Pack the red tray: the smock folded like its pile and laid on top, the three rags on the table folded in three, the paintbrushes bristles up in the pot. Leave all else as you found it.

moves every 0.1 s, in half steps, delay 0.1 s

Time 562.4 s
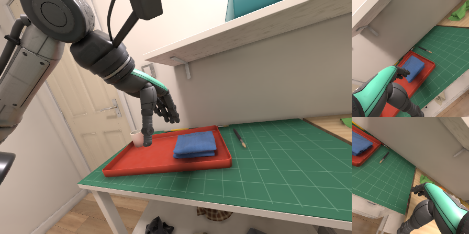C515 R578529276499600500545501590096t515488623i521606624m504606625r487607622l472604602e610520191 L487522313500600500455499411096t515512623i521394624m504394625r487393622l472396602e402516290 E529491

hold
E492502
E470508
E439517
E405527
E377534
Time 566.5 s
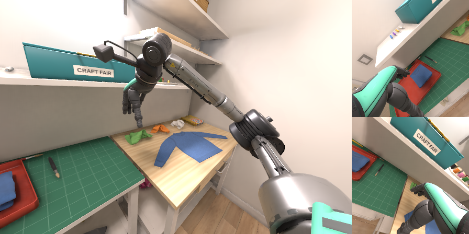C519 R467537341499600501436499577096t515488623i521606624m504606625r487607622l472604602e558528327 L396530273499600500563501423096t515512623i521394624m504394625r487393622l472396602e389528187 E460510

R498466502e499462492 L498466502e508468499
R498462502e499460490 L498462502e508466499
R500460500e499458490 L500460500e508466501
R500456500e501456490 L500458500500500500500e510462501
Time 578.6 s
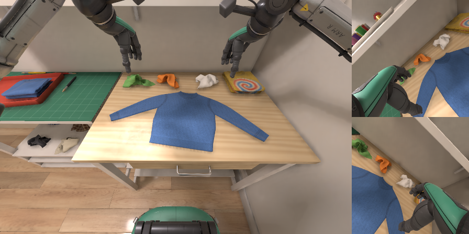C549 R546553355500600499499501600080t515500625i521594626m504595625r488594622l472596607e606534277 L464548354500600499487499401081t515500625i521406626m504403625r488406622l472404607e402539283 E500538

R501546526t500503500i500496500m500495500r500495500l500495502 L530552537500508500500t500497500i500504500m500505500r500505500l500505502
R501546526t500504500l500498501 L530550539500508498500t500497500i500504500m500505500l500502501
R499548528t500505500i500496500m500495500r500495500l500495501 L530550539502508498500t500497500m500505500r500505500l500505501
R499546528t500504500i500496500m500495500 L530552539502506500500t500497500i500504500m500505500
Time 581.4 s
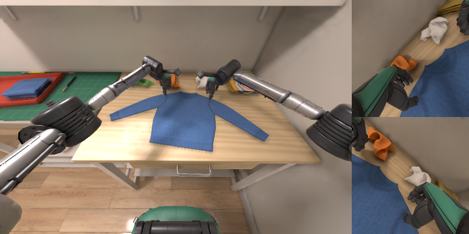C549 R546606381500600499499501600037t515521624i521573625m504573625r488574622l472575609e591552285 L486606390500600500475500403038t515480625i521427625m504427625r488426622l472424609e438554293 E500538

R496516500 L500518502502500498500
R498508500
L498500500500500500500
hold
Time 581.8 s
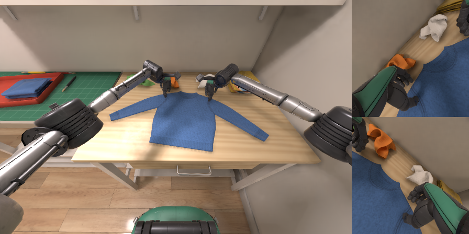C549 R545608382500600500499500600037t515521624i521573625m504573625r488574622l472575609e591553284 L486608390500600500475500403038t515480625i521427625m504427625r488426622l472424609e438555293 E500538

hold
hold
R500502498 L500502498
R500504498 L500506498
R500506500 L500508500
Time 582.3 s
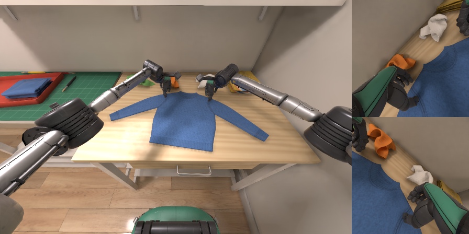C549 R545608381500600500499500600037t515521624i521573625m504573625r488574622l472575609e591553284 L486608390500600500475500403038t515480625i521427625m504427625r488426622l472424609e438555293 E500538

R500506500 L500506500
hold
hold
hold
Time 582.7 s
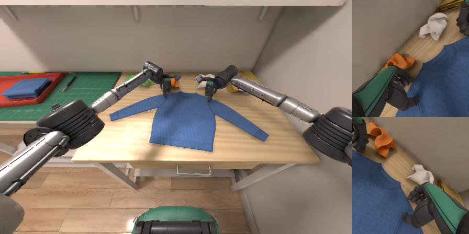C549 R545609381500600500499500600037t515521624i521573625m504573625r488574622l472575609e590554284 L486609390500600500475500403038t515480625i521427625m504427625r488426622l472424609e439556293 E500538

R500500500
L500500500
R500502500 L500502500
R500504498 L502504500
R500504498
L500502498
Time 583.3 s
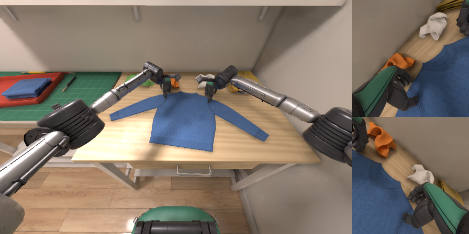C549 R545610381500600500499500600037t515521624i521573625m504573625r488574622l472575609e590554284 L486610390500600500475500403038t515480625i521427625m504427625r488426622l472424609e439556293 E500538

hold
hold
R500504500 L500504500
R500506500t500499500 L500508500
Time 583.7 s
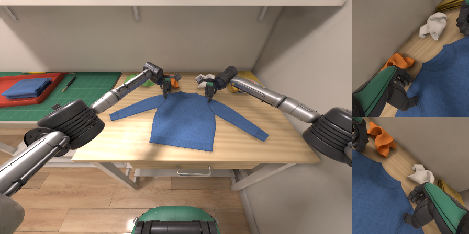C549 R545610382500600500499500600037t515521624i521573625m504573625r488574622l472575609e590554284 L486610390500600500475500403038t515479624i521427625m504427625r488426622l472424609e439556293 E500538

Rt500499501
Rt500498501
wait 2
Rt500502500i500498500m500498500r500497500l500497500 Lt501498500i500503500m500502500r500503500l500504500
Rt500505500i500495500m500495500r500495500l500494500 Lt500495500i500505500m500505500r500505500l500506500
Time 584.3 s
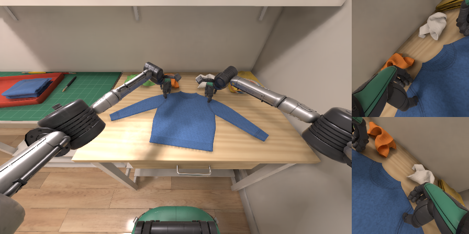C549 R545610382500600500499500600036t515521625i521573625m504573625r488574622l472575609e590554285 L486610390500600500475500403037t515479624i521427625m504427625r488427622l472424609e439556293 E500538

Rr500495500 Li500505500r500505500
Rt500505500i500495500m500495500r500495500l500495500 Li500505500m500505500r500505500l500505500
Rt500506500i500495500m500495500r500495500l500495500 Lt501495500i500505500m500505500r500505500l500505500
Ri500495500r500495500l500495500 Lt501495500i500505500r500505500l500505500
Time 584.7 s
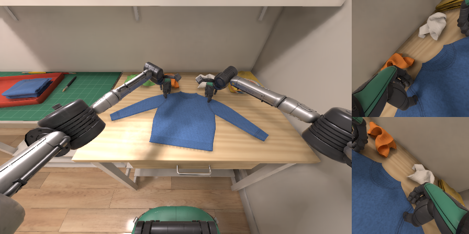C549 R545610382500600500499500600029t515524625i521567625m504568625r488568622l472569609e590554285 L486610390500600500475500403030t514477624i521432625m504432625r488432622l472430609e439556293 E500538

Rt501506499i500495500m500495500r500495500l500495500 Lt501495500i500505500m500505500r500505500l500505500
Rt501507499i500495500m500495500r500495500l500495500 Lt501494500i500506500m500505500r500505500l500505500
Ri500495500m500495500r500495500l500495500 Lt501494500i500506500m500505500r500505500l500505500
Ri500495500m500495500r500495500l500495500 Lt501493500i500506500m500505500r500505500l500505500
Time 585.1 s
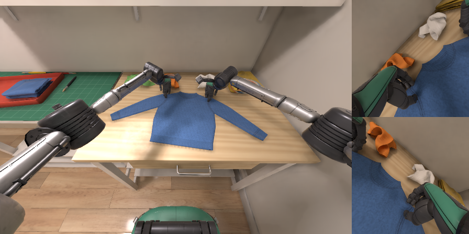C549 R545610382500600500499500600017t515529624i521561625m504562625r488562622l472563609e590554285 L486610390500600500475500403021t514474625i521439626m504438625r488439622l472437609e439556293 E500538

Rt500504500i500495500m500495500r500495500l501495500 Lt501493499i500506499m500505500r500505500l501505500
Rt500504500i500494500m500495500r500495500l501495500 Lt500492499i500507499m500505500r500505500l501505500
Rt500504500i500494500m500495500r500495500l500495500 Lt500492500i500506500m500505500r500505500l500505500
Rt500505500i500494499m500495500r500495500l500495500 Li500505500m500505500r500505500l500505500
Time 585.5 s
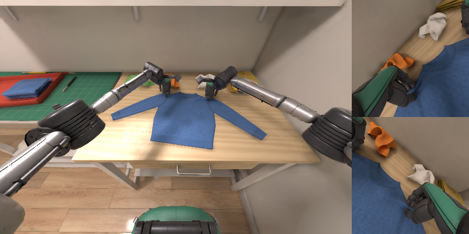C549 R545610382500600500499500600006t515534624i521555626m504555625r488555622l473556609e590554285 L486610390500600500475500403008t515468625i521446625m504445625r488446622l473444609e439556293 E500538

Rt500505500i500493499m500495500r500495500l500495500 Lt500498500i500506499m500505500r500505500l500505500
Rt500506500m500495500r500495500l500496500 Li500505498m500505500r500505500l500505500
Rt501508498i500496499m500498499l500497500 Lt500497499i500502500
Rt502521493i499490496m500495497 Lt502482495i499506498m500502498
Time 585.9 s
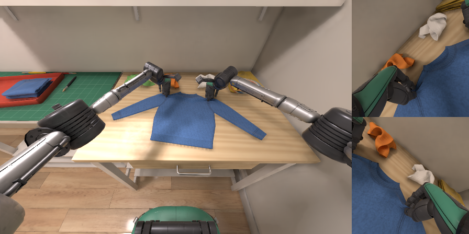C549 R545610382500600500499500600001t515535625i521551626m504551626r488549622l472550609e590554285 L486610391500600500475500403002t515467625i521452625m504450626r488451622l472450609e439556293 E500538

Rt503532486i498484493m500491495 Lt503470489i498512495m500505496
Rt504534484i498481492m501490495 Lt504464484i497517492m500507495
hold
hold
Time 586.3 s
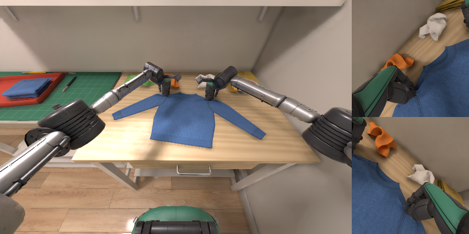C549 R545610382500600500499500600000t515537625i521550626m503550625r488547622l472549609e590554285 L486610391500600500475500403000t514463625i521450625m504451625r488453622l472451609e439556293 E500538

Lt504466484
R502504500 L500506500i496518491
R502494500 L500494496
R502482498 L498484492i496519491
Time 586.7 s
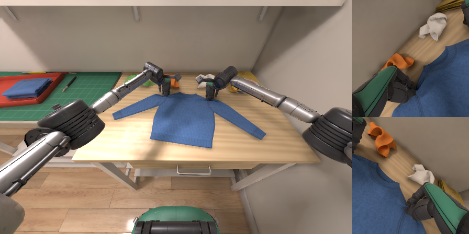C549 R545610381500600500499500600000t515537625i520550626m505550626r488547622l472549609e591554284 L486609390500600500475500403000t515461625i522449626m503452624r488453622l472451609e438556293 E500538

R500472496 L497476490m502507497e476490501
R500468494 L497470490
R500468492 L497468490
R500470494 L499470490
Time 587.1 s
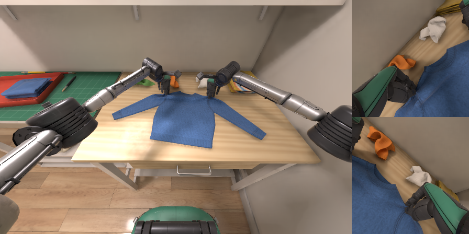C549 R545604380500600500499500600000t515537625i520550626m505550626r488547622l472549609e592552284 L486604388500600500475500403000t515460625i522449626m504451625r488453622l472451609e434554293 E500538

R500472496 L499472490
R500472496 L499472490
R500470494 L499470490
R502474494 L499474490
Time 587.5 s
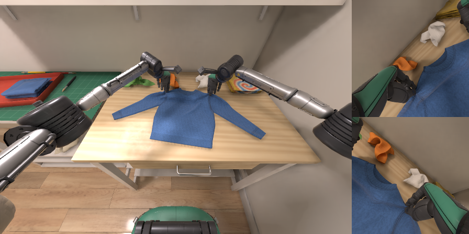C549 R545598379500600500499500600000t515537625i520550626m505550626r488547622l472549609e594550284 L486598386500600500475500403000t516460625i522449626m504451625r488453622l472451609e431553292 E500538

R500484496 L500484494
hold
hold
hold
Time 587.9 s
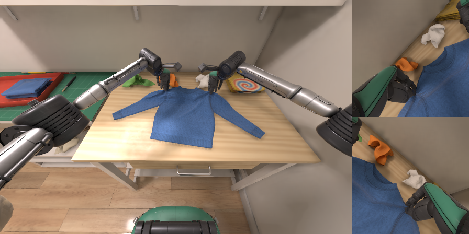C549 R545596379500600500499500600000t515537625i520550626m505550626r488547622l472549609e594549284 L486596385500600500475500403000t516460625i522449626m504451625r488453622l472451609e430553292 E500538

L500500500
hold
R500500500
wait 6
R496478494510498499500 L496478492510500497500
R494458490518496501500 L489456485520498495500
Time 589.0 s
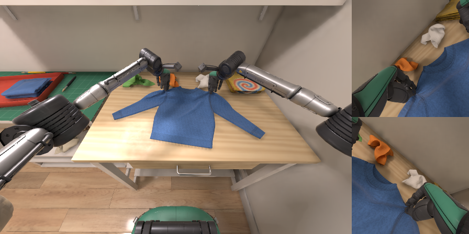C549 R545596379500600501499499600000t515537625i520550626m505550626r488547622l472549609e594549284 L486596385500600500475501403000t516460625i522449626m504451625r488453622l472451609e430553292 E500538

R491446488524496501500 L485446481524498493500
R491446488524496501500 L487448479522498493500
R491448488522494501500 L489450481522498495500
R492450490522494501500 L489450483522498495500
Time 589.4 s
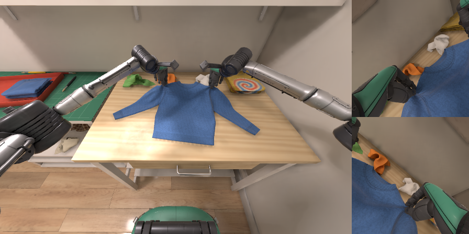C549 R543585377499598517496482598000t515537625i520550626m505550626r488547622l472549609e600548280 L484585382504598517477518404000t515460625i522449626m505451625r488453622l472451609e420554289 E500538

R492450490522496499500 L489450481522498493500e459496484
R492448490524496501500 L487448481522498493500
R491448488524496501500 L487448481522498493500
R493452488522496501500 L487450481520498493500
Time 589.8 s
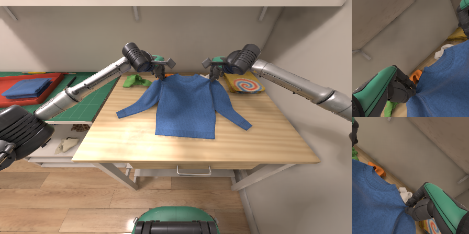C549 R541573376496593536492464593000t515537625i520550626m505550626r488547622l472549609e606546275 L481573378508593536480536409000t515460625i522449626m505451625r488453622l472451609e409554284 E500538

R492450490522494501500 L489450483522498493500
R492448492524496501500 L489450485522496495500
R490450493524496501500 L487450487524498495500
R490450495524496501500 L486450491524498495500
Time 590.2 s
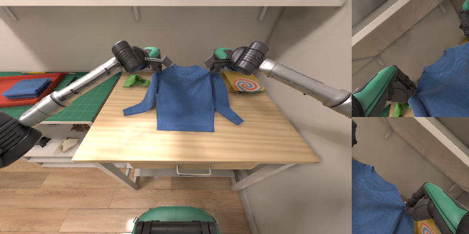C549 R540563375494587549490451586000t515537625i520550626m505550626r488547622l472549609e608546273 L480563375510587548483549415000t515460624i522449626m505451625r488453622l472451609e405555281 E500538

R488450495526496501500 L486452493524498493500e477500487
R488450497526496503500 L486450493526498493500e479498487
R492456498522496503500 L488450495526498495500
R494468498514496501500 L488452495524498495500
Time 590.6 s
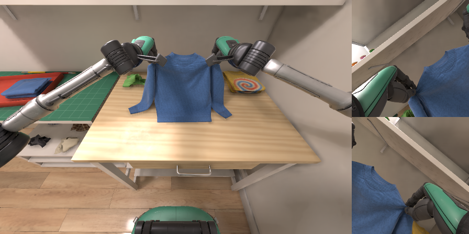C549 R537552374490576564489436576000t515537625i520550626m505550626r488547622l472549609e610546271 L477552374512576564486565425000t515460624i522449626m505451625r488453622l472451609e401555278 E500538

R498490498 L492472496514498495500
hold
L500500500502500500500
hold
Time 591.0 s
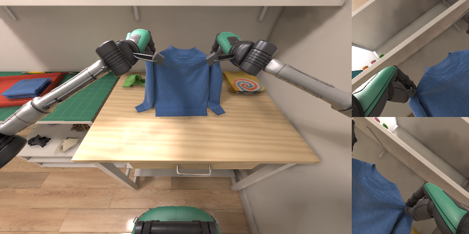C549 R537550374489574567489433573000t515537625i520550626m505550626r488547622l472549609e610546270 L475547374513570570488572431000t515460624i522449626m505450625r488453622l472451609e399556276 E500538

hold
hold
hold
L500498500
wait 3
